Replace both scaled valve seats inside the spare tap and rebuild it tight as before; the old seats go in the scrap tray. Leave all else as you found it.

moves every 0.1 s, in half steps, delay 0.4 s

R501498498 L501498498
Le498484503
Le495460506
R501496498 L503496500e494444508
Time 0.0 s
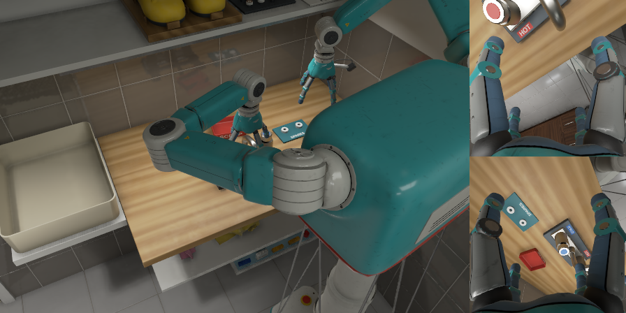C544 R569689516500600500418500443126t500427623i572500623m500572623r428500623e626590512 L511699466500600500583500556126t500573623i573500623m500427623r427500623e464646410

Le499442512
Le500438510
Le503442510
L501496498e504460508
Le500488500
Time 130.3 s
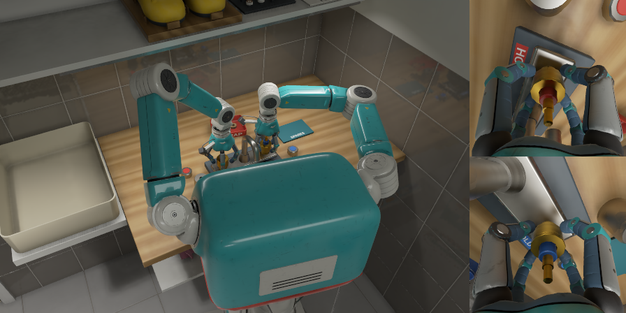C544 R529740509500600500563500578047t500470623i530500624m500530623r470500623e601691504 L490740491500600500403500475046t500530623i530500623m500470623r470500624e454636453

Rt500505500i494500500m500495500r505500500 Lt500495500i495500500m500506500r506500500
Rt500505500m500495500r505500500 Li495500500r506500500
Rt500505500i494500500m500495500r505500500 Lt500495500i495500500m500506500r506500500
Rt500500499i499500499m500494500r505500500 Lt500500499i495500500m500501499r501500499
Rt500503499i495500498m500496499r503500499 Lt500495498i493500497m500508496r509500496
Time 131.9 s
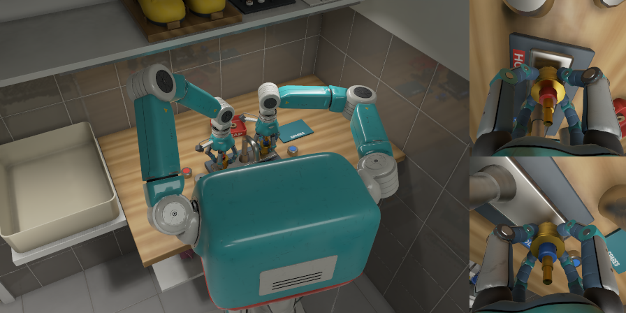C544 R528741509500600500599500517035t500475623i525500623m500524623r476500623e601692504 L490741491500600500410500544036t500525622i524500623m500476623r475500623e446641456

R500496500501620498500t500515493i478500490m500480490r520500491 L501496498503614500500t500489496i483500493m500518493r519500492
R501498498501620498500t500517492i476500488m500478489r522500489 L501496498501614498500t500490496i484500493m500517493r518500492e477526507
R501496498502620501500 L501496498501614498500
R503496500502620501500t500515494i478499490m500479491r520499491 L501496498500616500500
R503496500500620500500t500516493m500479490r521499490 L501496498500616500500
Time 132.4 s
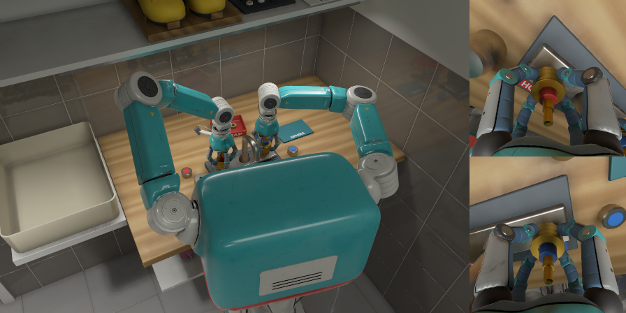C544 R528741509500600500567500426035t500475623i525500623m500524623r476500623e601692504 L490741491499600500485500599036t500525622i524500623m500476623r475500623e437649458

R503498500500622500500i476499489m500477489r522499490 L501496498501614498500e486520505
R501498498502622501500 L501496498501614498500
R501498498503616500500 L502496497502612501500
R503498500500580500500 L501496498502576501500
R503496500500534500500t500513495i482499492m500483492r517499493 L501496498500532500500
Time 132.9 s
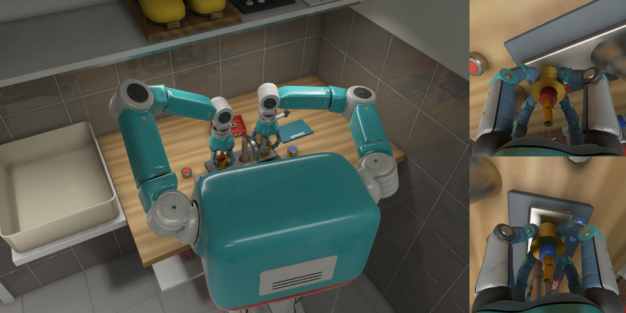C544 R528741509500600499452499412035t500475623i524500623m500524623r476500623e601692504 L491741491500600500586500551036t500525623i524500623m500476623r475500623e432656460

Rt500512495
R501498498t500514494i480499491m500480491r519499491
Rt500516493i477499490m500478490r521499490
Ri476499489m500477489r522499489
hold
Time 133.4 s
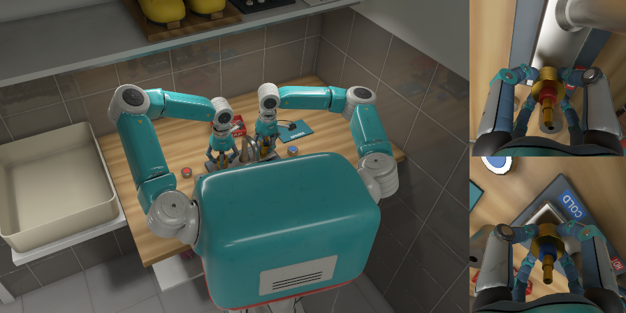C544 R528741509500600500411500454035t500475623i525500623m500524623r476500623e601692504 L491741491500600500600500497036t500525623i524500623m500476623r475500623e430659461

L502494497
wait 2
R501496498500496500500t500510496i485500494m500486494r514500494 L502494497500496500500t500494498i490500496m499510496r511500496
R501496498500492500500t500502499i497500499m500497499r503500499 L502494497500492500500t500499500i498500500m500502500r502500500
R501496498500492500500t500499500i501500500m500501500r499500500 L502494497501492498500t500501500i501500500m500499500r499500500
R501498498500484500500t500498500i502500500m500502500r498500500 L501496498501486498500t500502500i502500500m500498500r498500500
R502498497500446500500t500497500i503500500m500503500r497500500 L501496498500448500500t500504499i503500499m500497499r497500499
R502498497500406500500t500497500r497500500 L501496498497408500500t500503500e514478495
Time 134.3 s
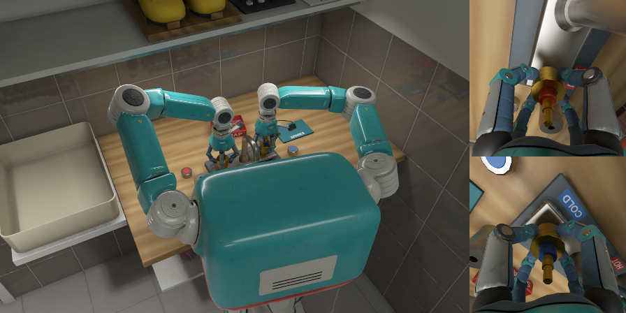C544 R528741509500600500413500451036t500475623i525500623m500524623r476500623e601692504 L491741491500600500600500501037t500525623i525500623m500475623r475500624e431659461

R501496498500388500500i502500500m500502500 L500498497497392500500t500501500r498500500
R501496498500384500500i502500500m500502500 L500498497500388500500i501500500
R500496497500382500500r499500500 L501498498500388500500t500501500i502500500m500499500r498500500
R500498497500382500500r499500500 L501498498500388500500r499500500e522472494
R500498497500382500500r499500500 L501496498499388502500
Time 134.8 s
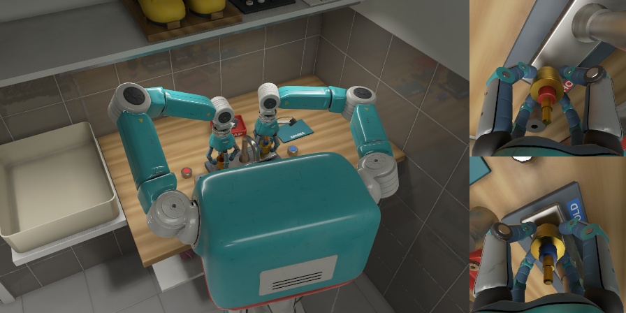C544 R529741509500600500447500415044t500471623i529500623m500528623r472500623e601692504 L491741491500600499588500547044t500529623i528500623m500471623r472500623e433655460

R501496498500382500500 L500496497499388502500
R501496498500382500500 L498498499500388500500
R500496500500382500500 L498498499500388500500i500500501e529470489
R500496497500382500500 L501498498499386502500
R500496497500384500500 L502496497499388502500
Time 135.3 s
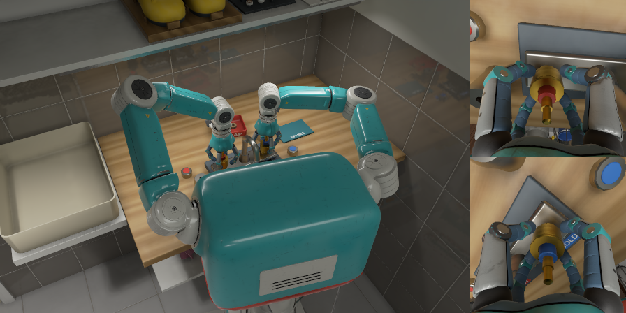C544 R528741509500600500551500414046t500470623i530500623m500530623r471500623e601692504 L491741491500600500503500600046t500530623i530500623m500471623r470500623e438649458

R501496498500382500500 L501496498500388500500
R501498498500382500500 L500498497498388499500
R501498498500384500500 L501498498498388499500
R501498498501392498500 L501498498499396502500
R501496498501432498500 L501496498499434502500
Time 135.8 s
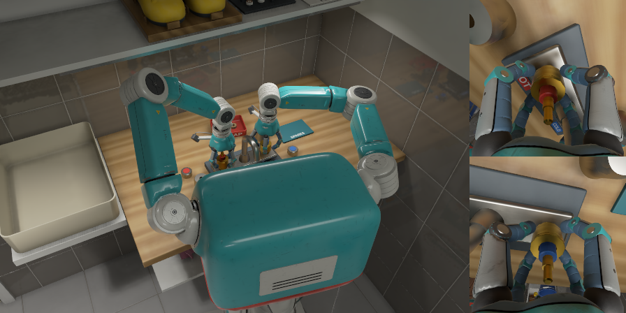C544 R528741509500600500598500518046t500470623i530500623m500530623r470500623e601692504 L491741491500600500410500543046t500530623i530500624m500471623r470500623e447641456

R500496497500474500500 L500496497500476500500
L498498499
hold
Rt500504500i495500500m500496500r504500500 Lt500497501i495500500m500503501r504500500
Rt500505500i494500500m500495500 Lt500496501i494500500m500504501r505500500
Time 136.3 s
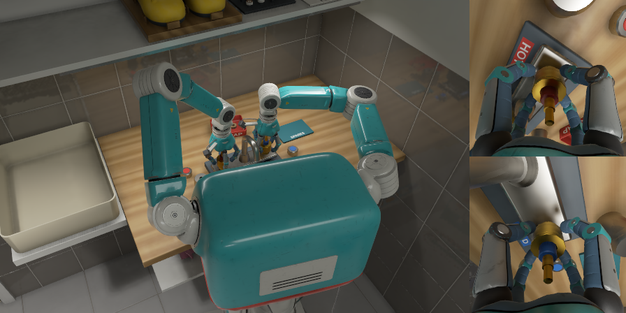C544 R529741509500600500560500580046t500470623i530500623m500530623r470500623e601692504 L491740491500600500404500472046t500530623i530500624m500471623r470500623e454636453

Rt500505500i494500500m500495500r505500500 Lt500496500i494500500m500505500r505500500
Ri499500499m500495500r505500500 Lt500499500i494500500m500506500r505500500
Rt500499500m500499500r505500500 Li499500500m500506500r500500499
Rt500503499i494500498m500496499r503500499 Lt500495498i493500497m500505498r506500498
Rt500510496i485500495m500487495r511500495 Lt500488496i485500493m500513494r515500494
